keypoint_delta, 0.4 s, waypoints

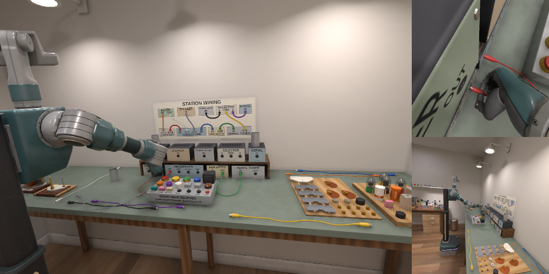R -377 502 1230, -40 79 46, 84 52 -16, 0, tips 17 37 105, 18 57 108, 7 45 63, -10 43 56, -22 42 51. Base. Camera 529, -1 21 98, 100 6 0

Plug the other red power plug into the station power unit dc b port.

R501496511500500500500500501t505525482i507474480m500500500r500500500l500500500 B500500500
